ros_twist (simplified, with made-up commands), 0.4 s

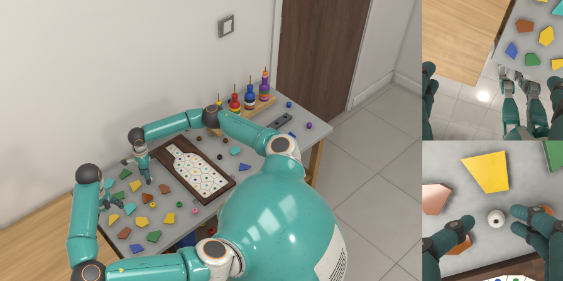R 610 -102 40, 0 1 -100, 78 -62 0, 41, tips 0 -30 145, 12 28 146, -12 29 146. L 476 240 252, 0 0 -100, 0 -100 0, 126, tips 0 75 145, 12 -74 147, -12 -74 147. Base. Camera -272 726 1434, 39 -58 -71, -86 -51 -4

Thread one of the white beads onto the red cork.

right_twist: {linear: {x: -0.006, y: -0.015, z: -0.010}, angular: {x: 0.00, y: 0.00, z: 0.00}}
right_gripper: {position: 0.041}
right_thumb: {thumb_x: 0.000, thumb_y: 0.000, thumb_z: 0.000}
right_index: {index_x: 0.000, index_y: 0.000, index_z: 0.000}
right_middle: {middle_x: 0.000, middle_y: 0.000, middle_z: 0.000}
left_twist: {linear: {x: 0.000, y: 0.000, z: 0.000}, angular: {x: 0.00, y: 0.00, z: 0.00}}
left_gripper: {position: 0.126}
left_thumb: {thumb_x: 0.000, thumb_y: 0.000, thumb_z: 0.000}
left_index: {index_x: 0.000, index_y: 0.000, index_z: 0.000}
left_middle: {middle_x: 0.000, middle_y: 0.000, middle_z: 0.000}
cmd_vel: {linear: {x: 0.000, y: 0.000}, angular: {z: 0.000}}
